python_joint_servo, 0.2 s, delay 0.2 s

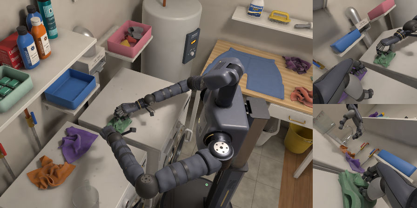R joints 10 51 -33 102 51 -5 -9, 571 -224 894, 59 27 -76, 62 45 64, 25, tips 15 27 124, 21 66 126, 4 68 125, -13 67 122, -28 71 110. L joints 88 33 -101 93 92 -28 6, 572 -5 993, 0 -25 -97, -58 79 -21, 56, tips 15 -11 124, 21 -82 125, 4 -82 125, -13 -82 122, -28 -85 109. Torso joints 740. Base. Camera 344 934 2224, 1 -70 -71, -100 -7 6
right.servo_j([0.183, 0.887, -0.572, 1.772, 0.894, -0.088, -0.159])
right.gripper.move(0.025)
right.move_thumb(0.015, 0.027, 0.124)
right.move_index(0.021, 0.066, 0.126)
right.move_middle(0.004, 0.068, 0.125)
right.move_ring(-0.013, 0.067, 0.122)
right.move_little(-0.028, 0.071, 0.110)
left.servo_j([1.528, 0.576, -1.764, 1.620, 1.598, -0.494, 0.103])
left.gripper.move(0.056)
left.move_thumb(0.015, -0.011, 0.124)
left.move_index(0.021, -0.082, 0.125)
left.move_middle(0.004, -0.082, 0.125)
left.move_ring(-0.013, -0.082, 0.122)
left.move_little(-0.028, -0.085, 0.109)
torso.move(0.740)
base.move(0.000, 0.000, 0.000)

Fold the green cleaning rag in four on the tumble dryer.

right.servo_j([0.170, 0.904, -0.585, 1.770, 0.902, -0.040, -0.158])
right.gripper.move(0.013)
right.move_thumb(0.015, 0.032, 0.124)
right.move_index(0.021, 0.058, 0.126)
right.move_middle(0.004, 0.059, 0.125)
right.move_ring(-0.013, 0.059, 0.122)
right.move_little(-0.028, 0.061, 0.109)
left.move_little(-0.028, -0.084, 0.109)
